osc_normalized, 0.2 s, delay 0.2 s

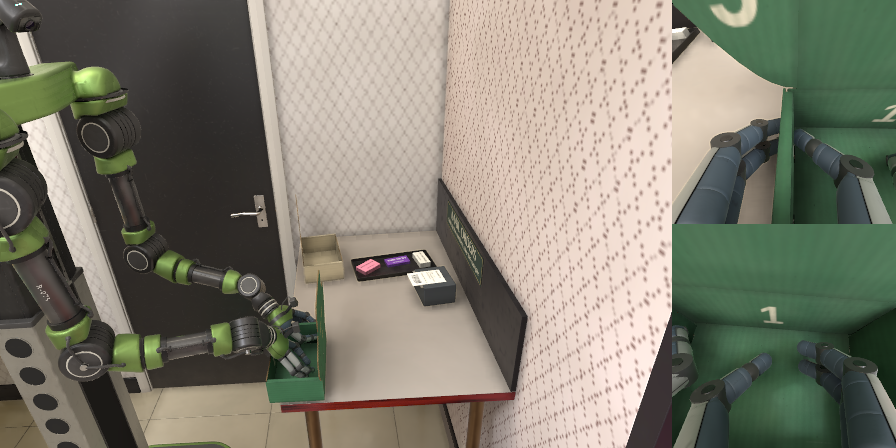R 566 -37 891, 63 0 -78, 12 -99 10, 27, tips 0 -22 145, 12 23 146, -12 23 146. L 586 94 898, 81 8 -58, -1 -99 -16, 5, tips 0 17 144, 12 -7 145, -12 -4 146. Base. Camera 693 -973 1797, -2 89 -45, 100 -1 -6

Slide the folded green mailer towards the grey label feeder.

[0.043, 0.063, 0.010, 0.036, -0.030, -0.022, 0.52, 0.000, -0.007, 0.000, 0.000, 0.000, 0.000, 0.000, 0.000, 0.000, 0.005, 0.066, 0.002, 0.001, -0.004, 0.014, 1.00, 0.000, 0.000, 0.000, 0.000, 0.000, 0.000, 0.000, 0.000, 0.000, 0.000, 0.000, 0.000]
